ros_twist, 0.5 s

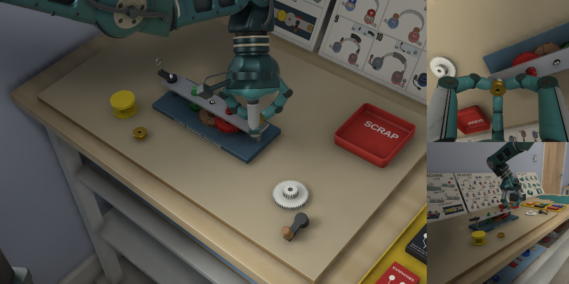R 369 -345 76, 0 -1 -100, 100 6 0, 24, tips 0 -21 136, 18 10 136, -17 10 135. Base. Camera -441 -454 894, 67 16 -72, 13 -99 -9

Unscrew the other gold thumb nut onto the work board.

twist: {linear: {x: 0.000, y: 0.000, z: 0.000}, angular: {x: 0.01, y: 0.00, z: 1.85}}
gripper: {position: 0.007}
thumb: {thumb_x: 0.000, thumb_y: 0.008, thumb_z: -0.004}
index: {index_x: -0.009, index_y: -0.006, index_z: -0.006}
middle: {middle_x: 0.008, middle_y: -0.005, middle_z: -0.004}
cmd_vel: {linear: {x: 0.000, y: 0.000}, angular: {z: 0.000}}
